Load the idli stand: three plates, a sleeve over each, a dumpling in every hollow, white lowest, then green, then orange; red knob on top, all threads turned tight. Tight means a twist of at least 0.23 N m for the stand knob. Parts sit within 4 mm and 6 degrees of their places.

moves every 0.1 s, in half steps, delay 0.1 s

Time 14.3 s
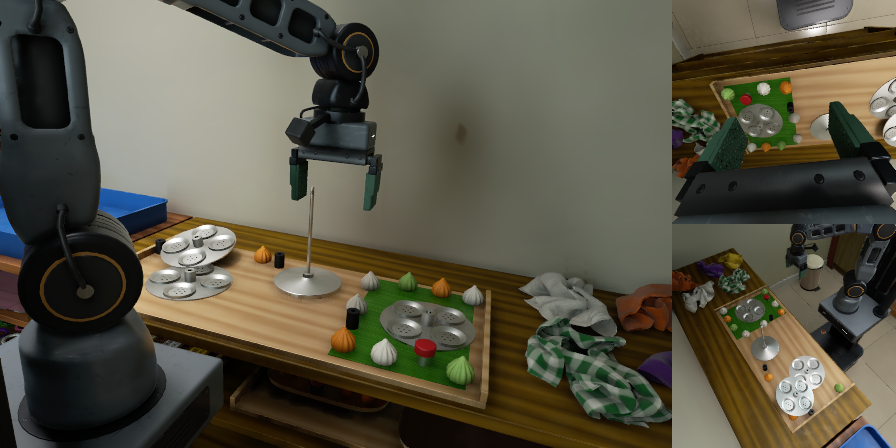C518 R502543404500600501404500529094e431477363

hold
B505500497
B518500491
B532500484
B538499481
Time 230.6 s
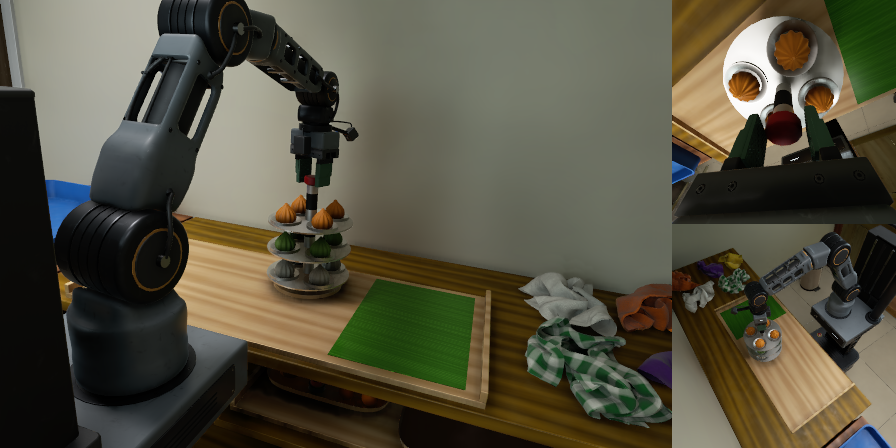C518 R491555489500600500575500434045e456487414

R500500500500500500460
R500500500500500500460
hold
R501500498500500500490
R501500498500500500490
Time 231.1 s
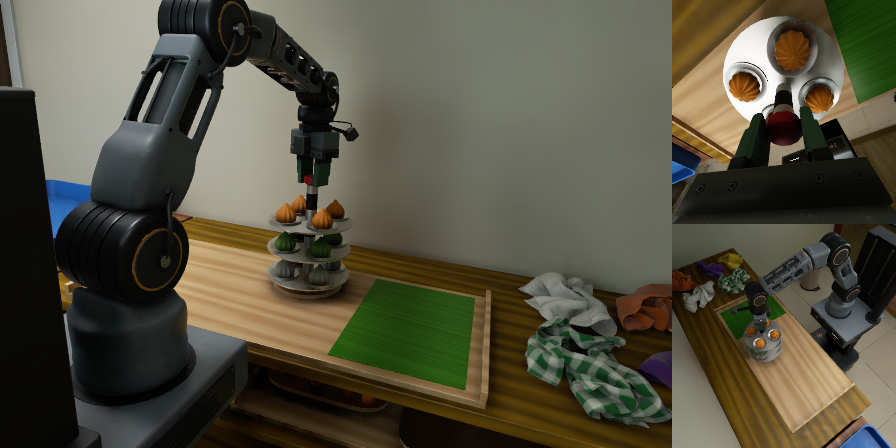C518 R491555489500600500575500434036e456487415

R501500498500506500490
R501500498500542500490
R501502498500584500500
R501504498500608500500
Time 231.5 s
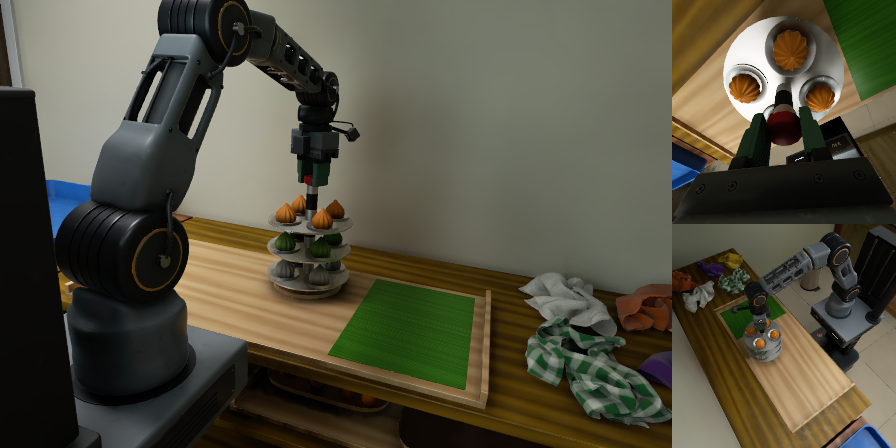C518 R491555489500600500567500425035e456487414

R501506498500612500500
R501506498501612498500
R501508498501614498500
R500508500501614498500
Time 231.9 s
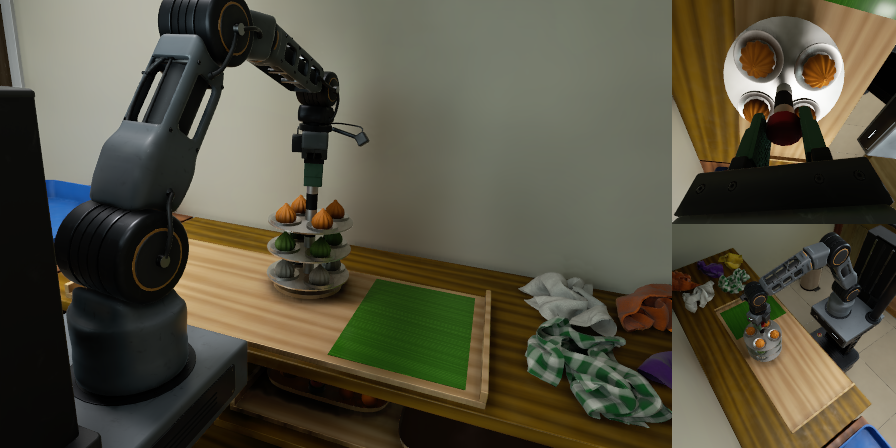C518 R491555489500600500493500400035e456488415

R500508500501614498500
R500508500501612498500
R500508500501612498500
R501508498501614498500
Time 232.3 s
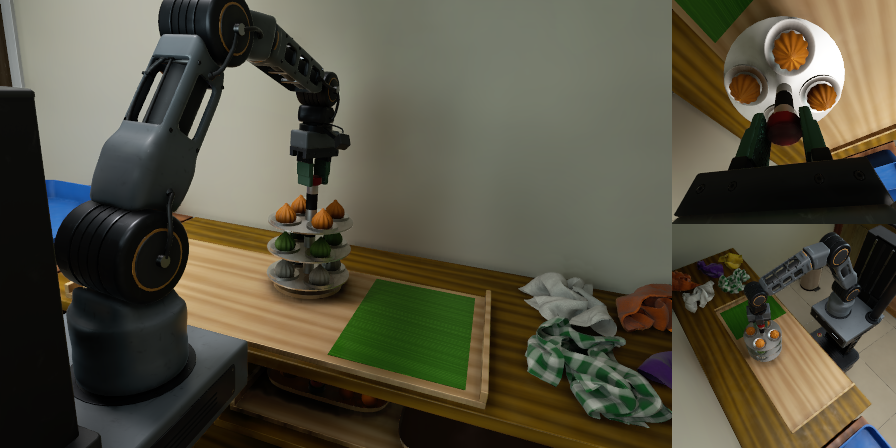C518 R491555489499600500422499437035e456488415

R501508498501614498500
R500508500501614498500
R500508500500614497500
R500508500500614497500
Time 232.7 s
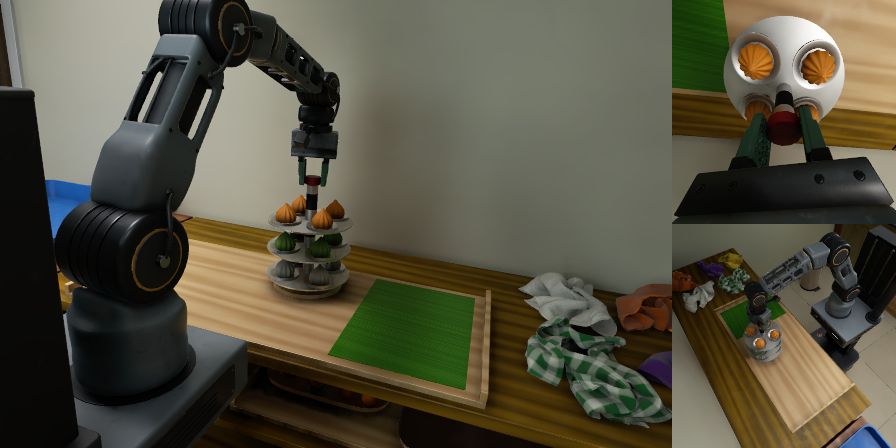C518 R491555489499600500401499514035e456488415

R500508500500612497500
R500508500500612497500
R500508500500614497500
R500508500500614497500
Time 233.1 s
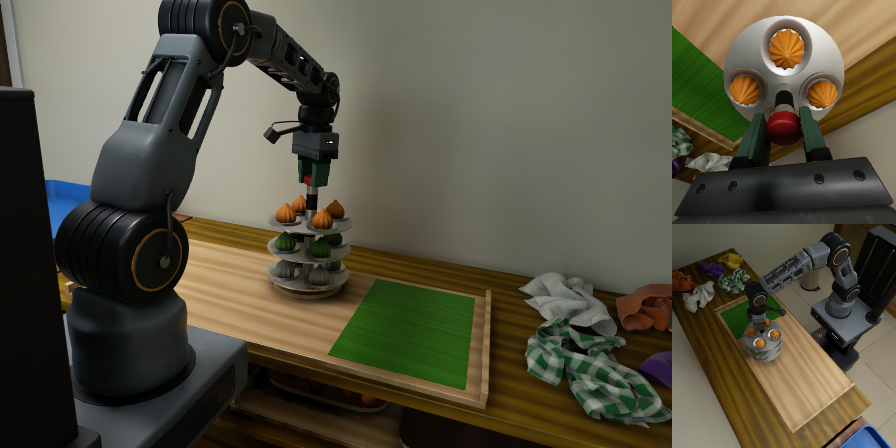C518 R491555489499600501443499582035e456487414

R500508500498614499500
R500508500498614499500
R500508500498614499500
R500508500498614499500
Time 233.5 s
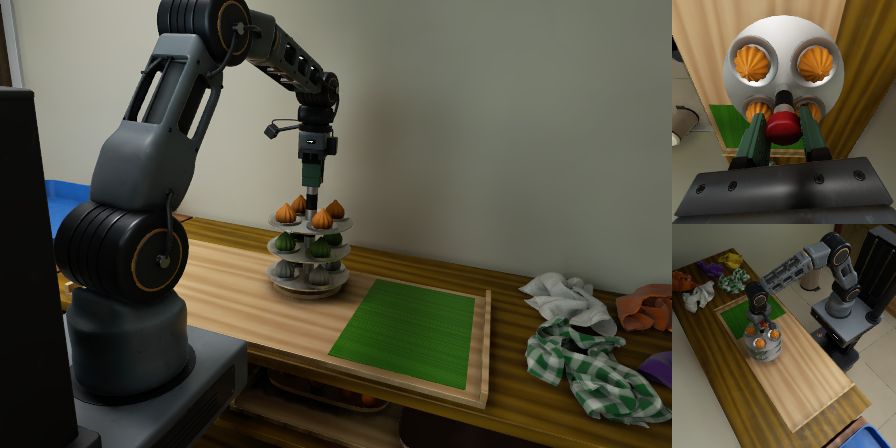C518 R491555489500600501522499598035e456487414

R500508500498614499500
R500508500498614499500
R501508498500612500500
R501508498500614500500
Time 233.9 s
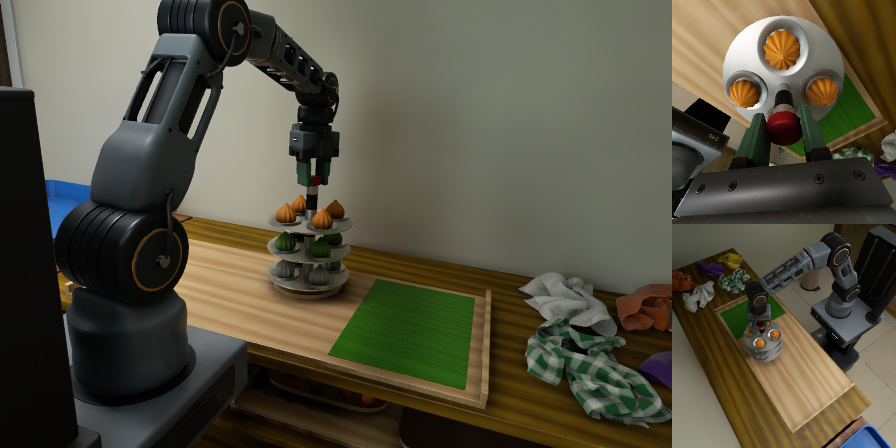C518 R491555489500600500591500542035e456487414

R501508498500610500500
R501508498500572500500
R501508498500528500500
hold
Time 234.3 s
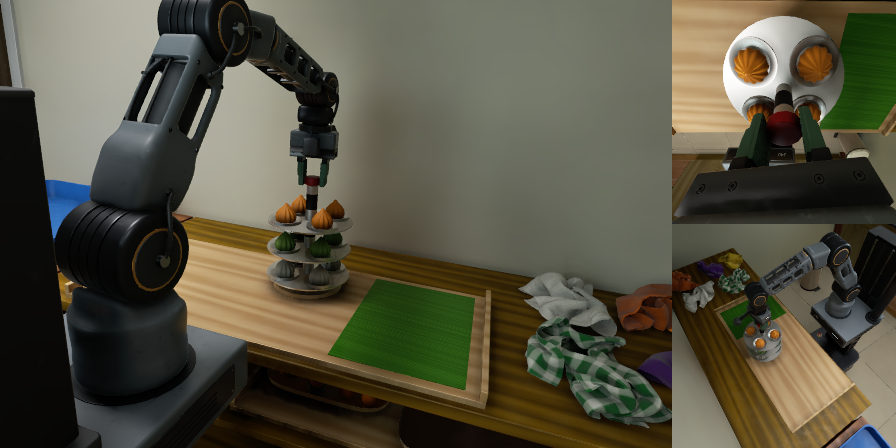C518 R491555489500600500598500483035e456487415

R501508498500502500500
hold
R501508498500500500511
R501504498
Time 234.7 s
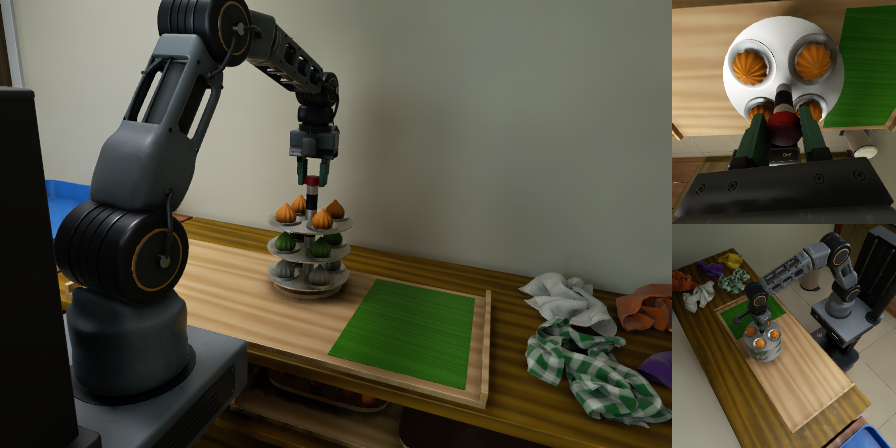C518 R491555489500600500598500480035e456487415

R501502498
R502498501
R499496502500496500500
R500498500500460500500
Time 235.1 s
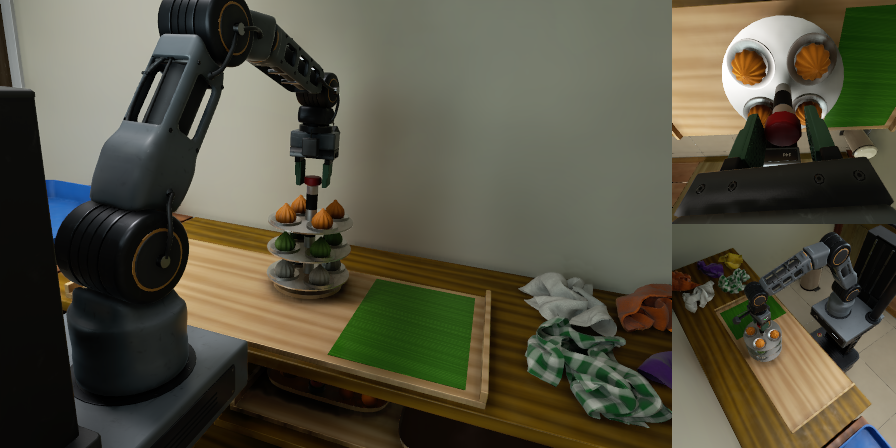C518 R491555489500600500598500481046e456488415

R500500500500416500500
R500500500500392500500
R500500500500388500500
R500500500500386500500
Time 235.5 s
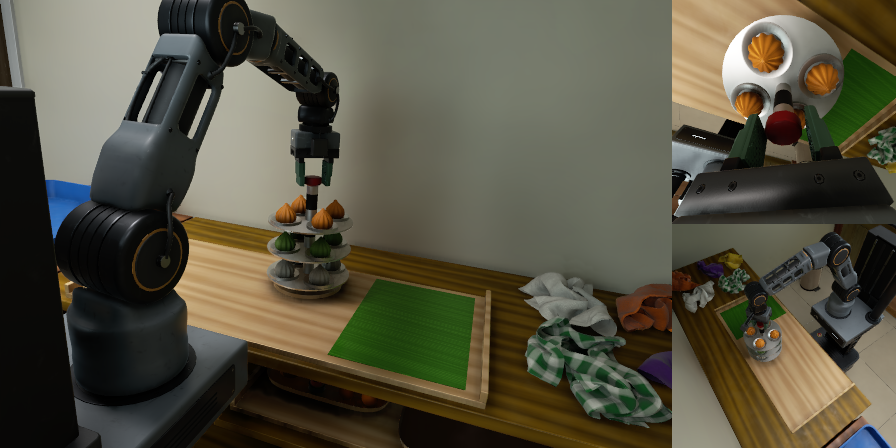C518 R491555489500600500588500548046e456487414

R500500500500388500500
R500500500498388499500
R500500500498388499500
R500500500499386502500
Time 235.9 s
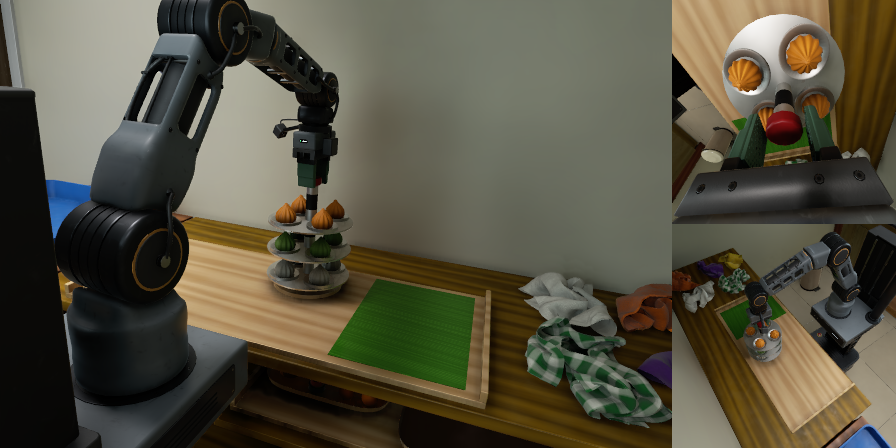C518 R491555489501600500534500594046e456487414

R500500500499386502500
R502500501499388502500
R500500500500388500500
R500500500500388500500
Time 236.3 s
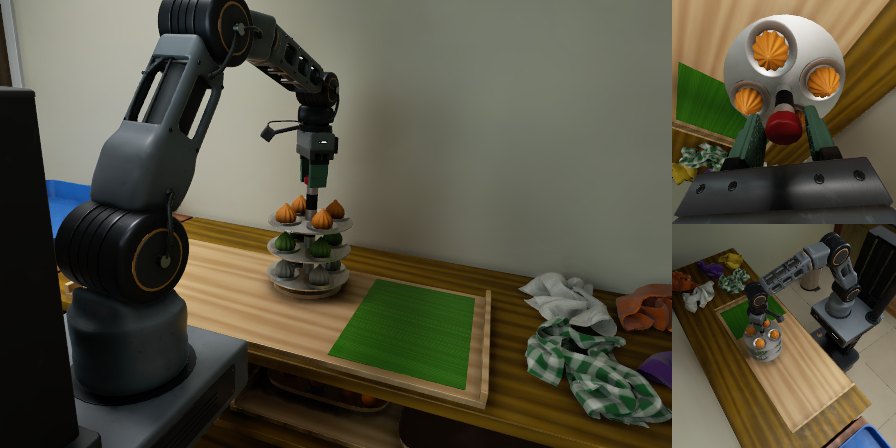C518 R491555489500600500454500589046e456487415

R500500500500388500500
R500500500500386500500
R500502500499386502500
R500500500497388500500
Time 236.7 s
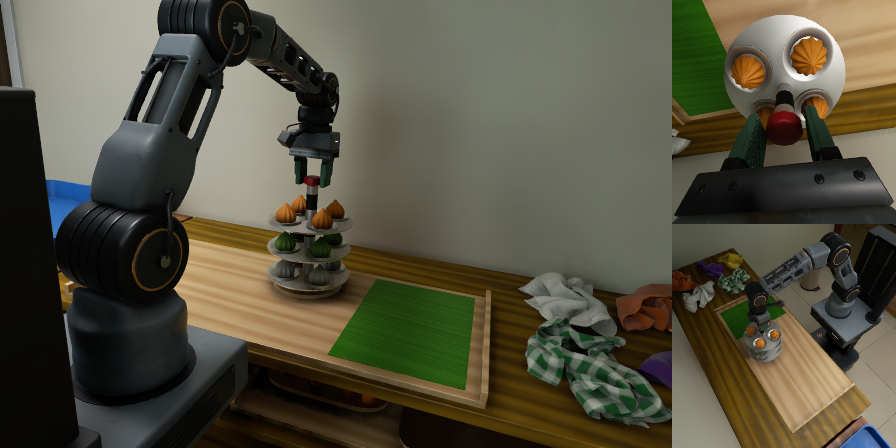C518 R491555489500600501404500526046e456487414

R500500500498388499500
R500500500500388500500
R500500500500388500500
R500500500500388500500
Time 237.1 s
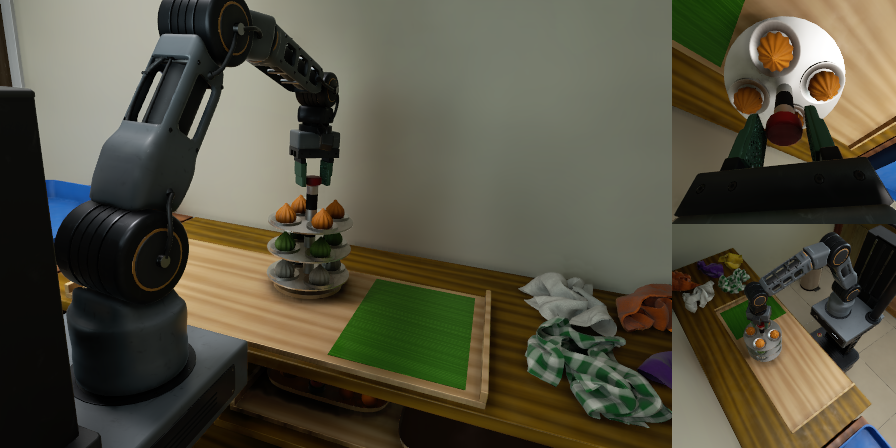C518 R491555489500600500421500439046e456488415

R500500500499388502500
R500500500499388502500
R500500500500386500500
R500500500500388500500
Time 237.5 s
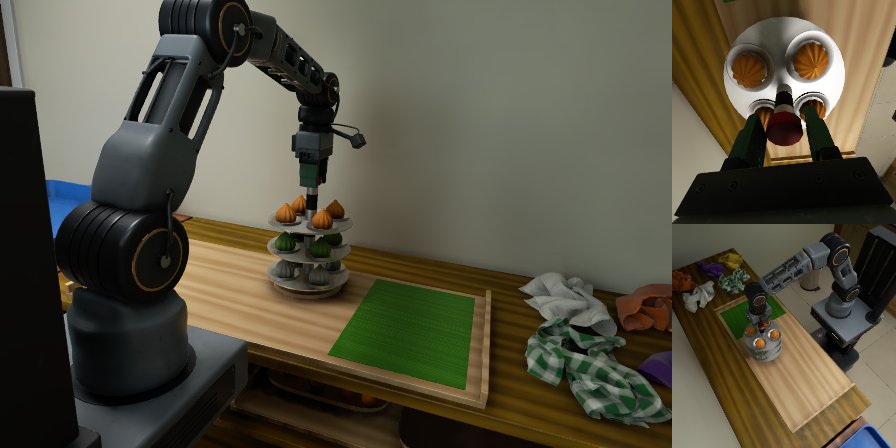C518 R491555489500600500481500402046e456488415

R500500500500388500500
R500500500500388500500
R500500500500394500500
R500500500500430500500
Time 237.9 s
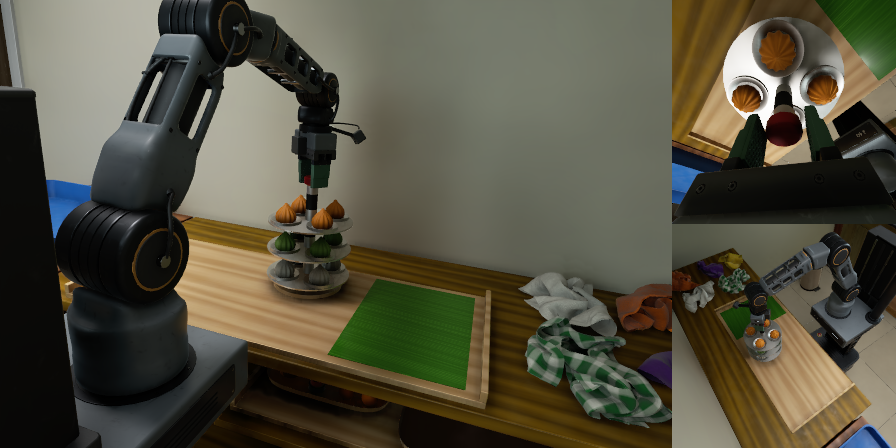C518 R491555489500600500558500419046e456487415

R500500500500470500500
hold
hold
R500500500500502500460
R500500500500500500460
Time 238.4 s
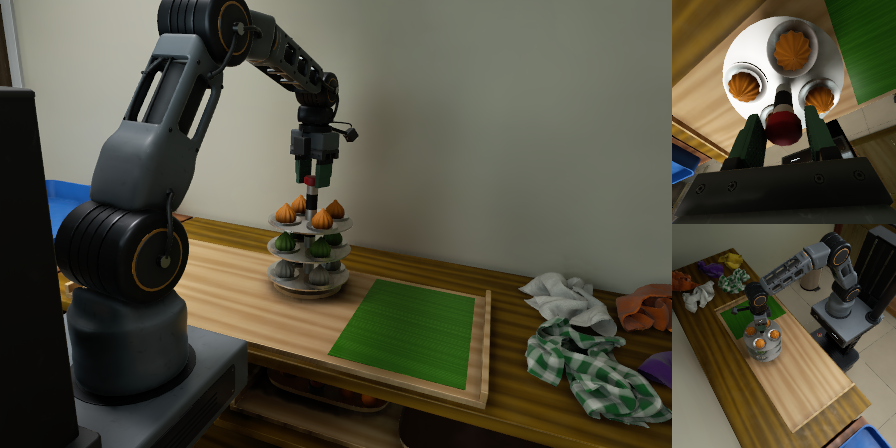C518 R491555489500600500575500434046e456487414

R500500500500500500460
hold
hold
R500500500500500500490
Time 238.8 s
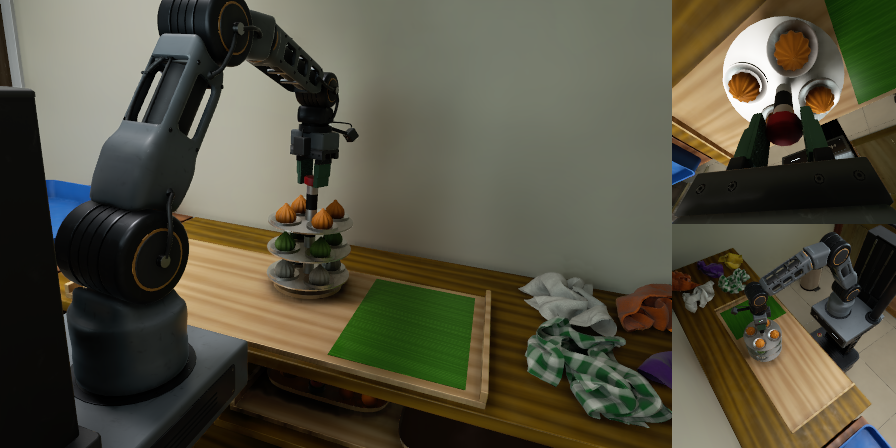C518 R491555489500600500575500433036e456487414

R500500500500506500490
R500502500500542500490
R500502500500584500490
R500504500500606500500
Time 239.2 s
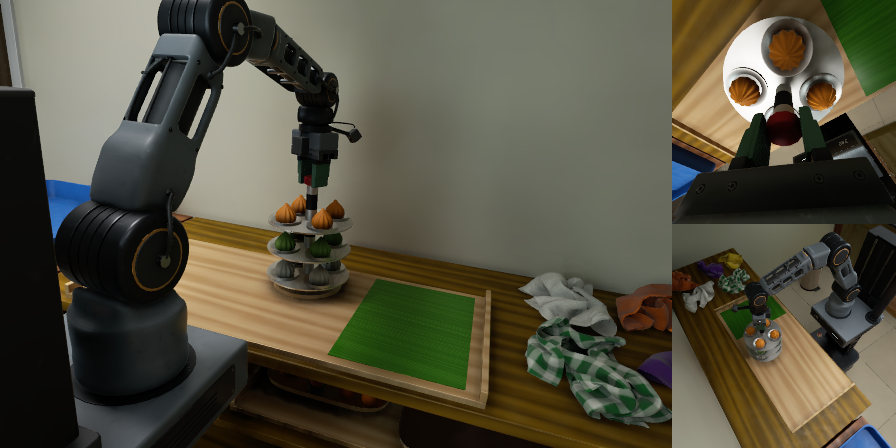C518 R491555489500600500551500414035e456487415

R500506500500612500500
R500508500500612500500
R501508498500614500500
R501508498501614498500
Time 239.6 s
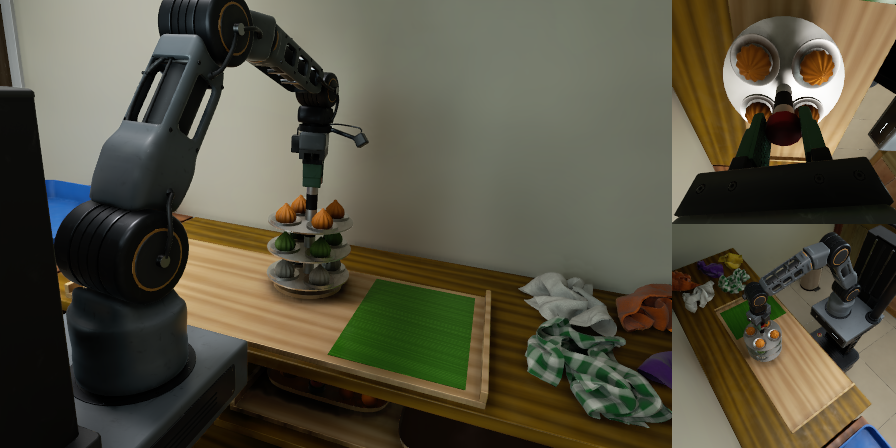C518 R491555489500600500472500404035e456488415

R501508498501612498500
R501508498501612498500
R500508500501612498500
R501508498501612498500
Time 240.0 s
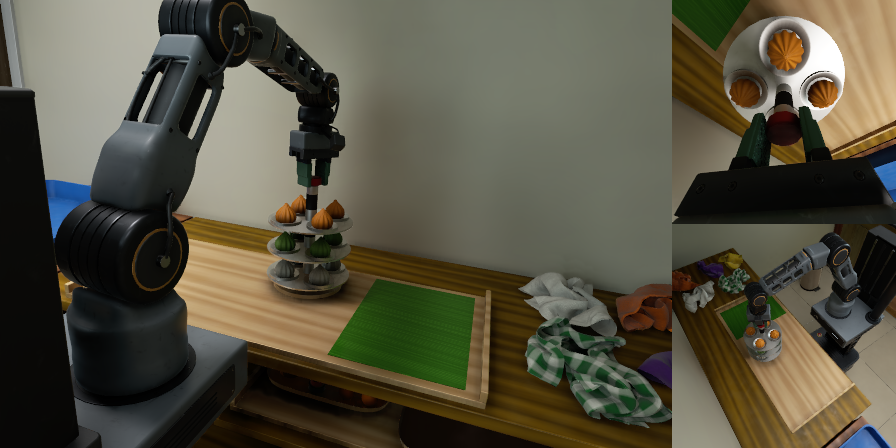C518 R491555489499600500416499446035e456488415

R501508498501610498500
R500500500500500500500
hold
hold
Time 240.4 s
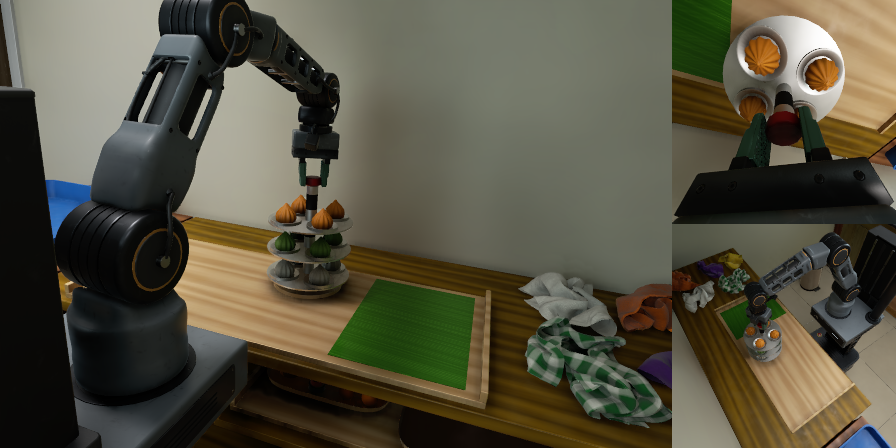C518 R491555489499600500403499475034e456488415

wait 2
R500502500500500500500
R500508500500508500500
R500514500500516500500
R500516500500520500500
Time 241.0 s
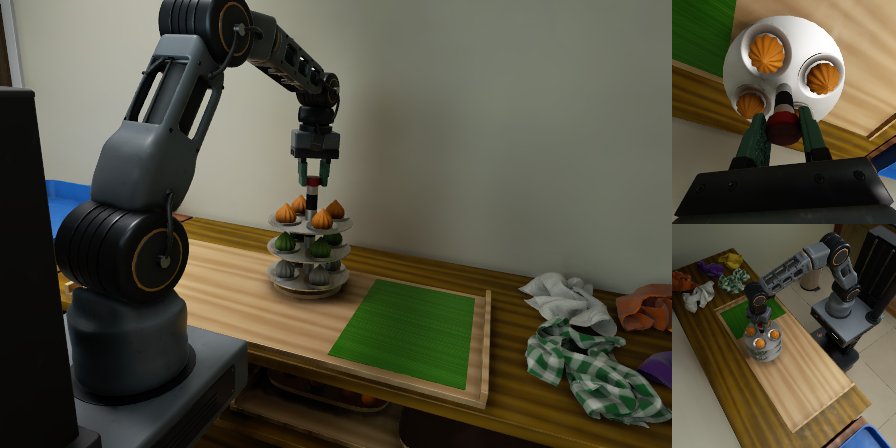C518 R491555489499600500403499475034e456488415

R500516500500522500500
R500516500500520500500
R500516500500516500500
hold
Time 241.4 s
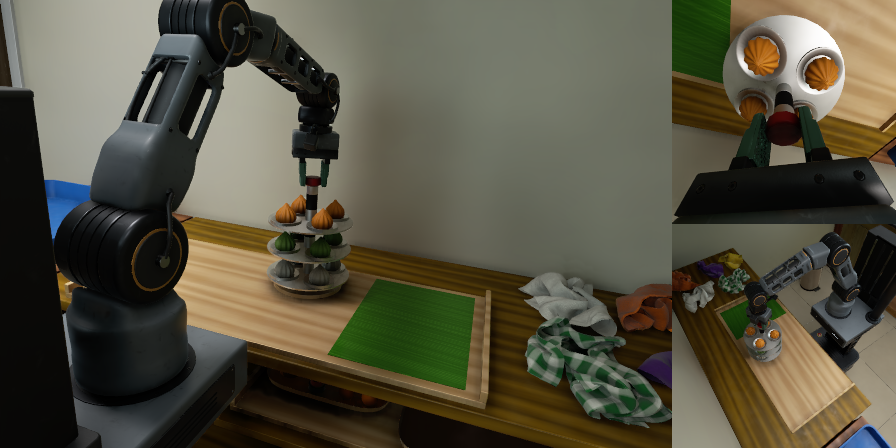C518 R491555489499600501401499488034e456488415

hold
R500508500498506499524
R500502500
R500500500500504497500
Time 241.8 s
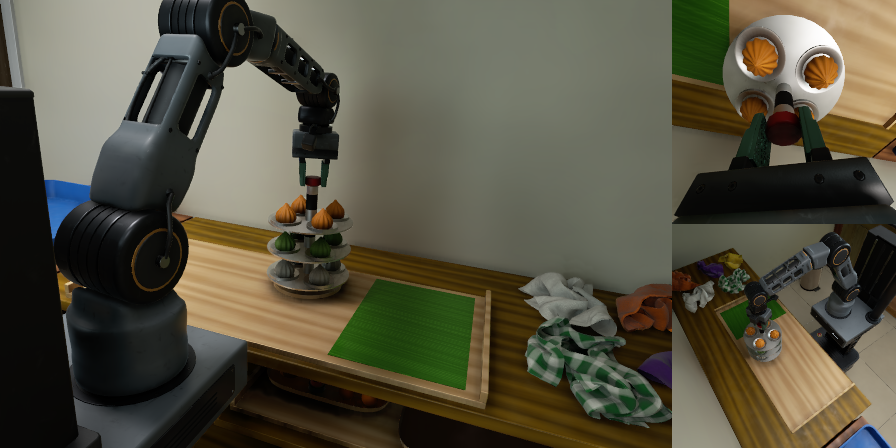C518 R491555489499600500401499490034e456488415

R500498500
R500490500
R502478501
R500458500
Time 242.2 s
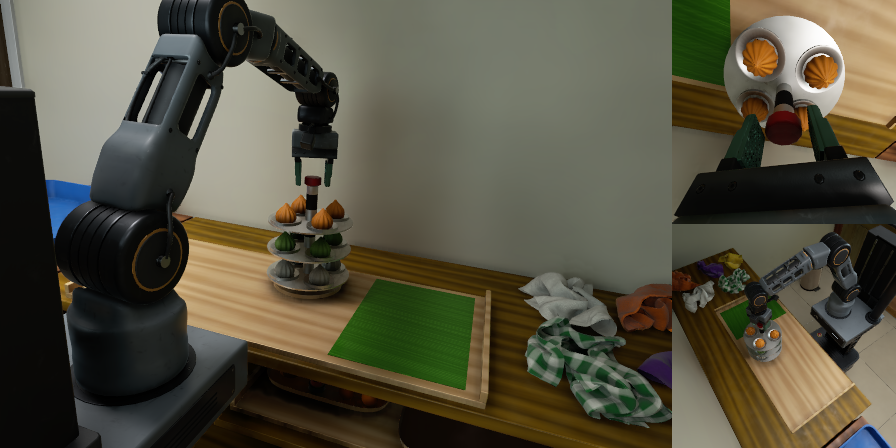C518 R491554489500600500400500491058e456487414

R500436500
R500416497
R500408497
R498416493
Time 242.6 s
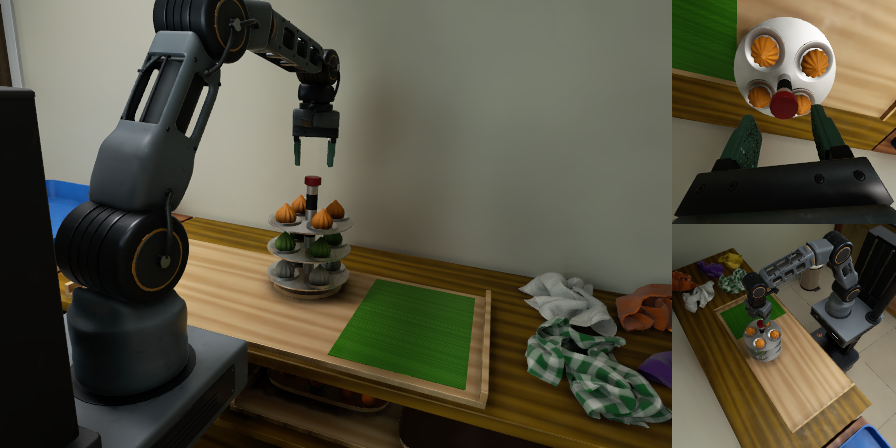C518 R491542489500600500400500492058e455486413

R494434488
R490464480
R487492473
R485518469
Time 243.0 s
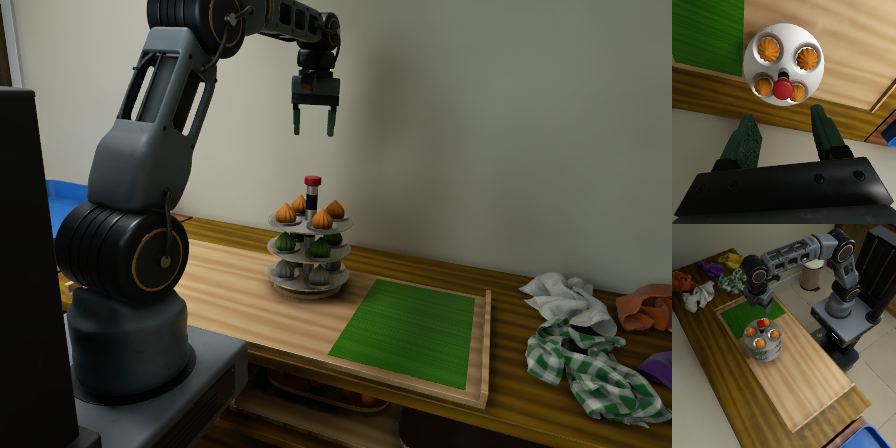C518 R490528486500600500400500492058e454485410

R485534467
R487534473
R493522482
R496510492
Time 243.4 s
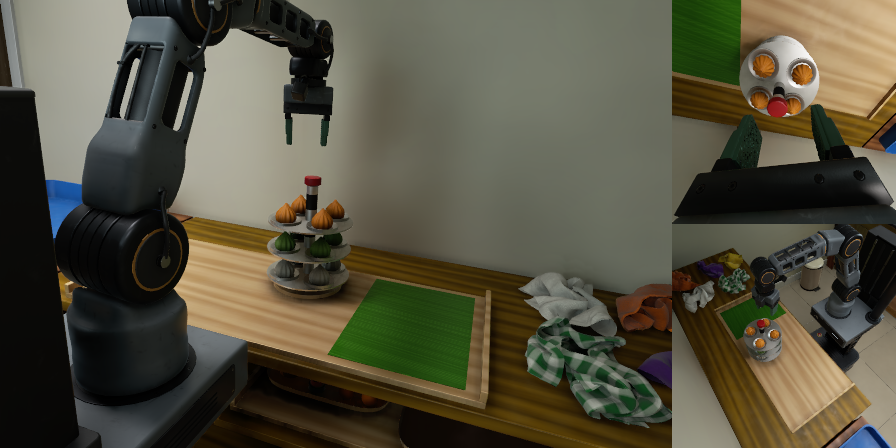C518 R487533480500600500400500492058e451482404

hold
R500500500
hold
hold
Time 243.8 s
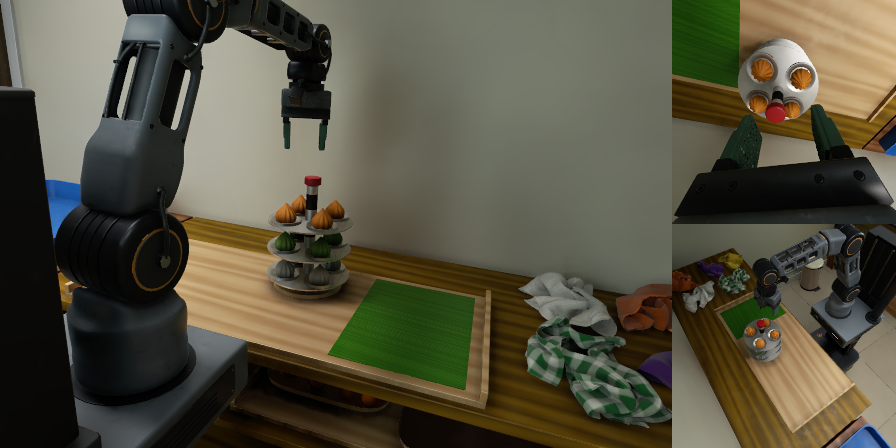C518 R486535479500600500400500492058e450481403

hold
hold
hold
hold
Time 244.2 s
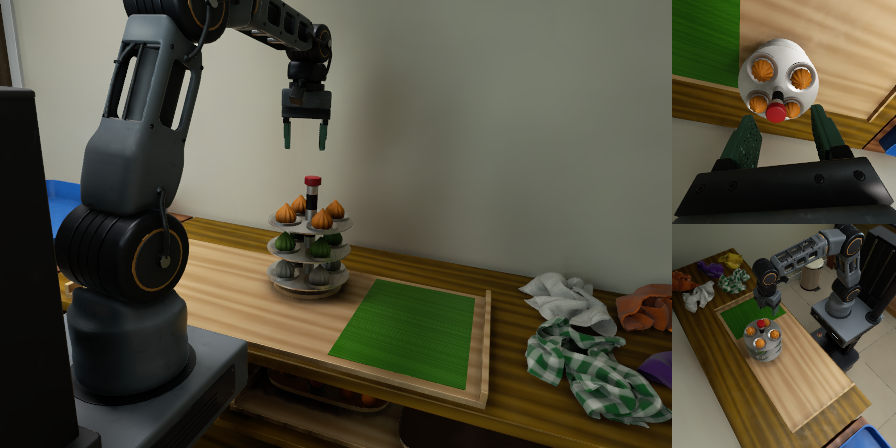C518 R486535479500600500400500492058e450481403

hold
hold
hold
hold
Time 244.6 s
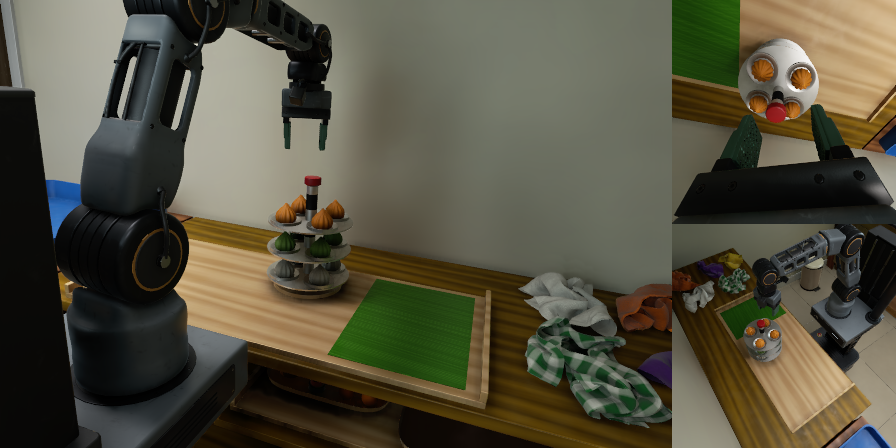C518 R487535479500600500400500492058e450481403

done
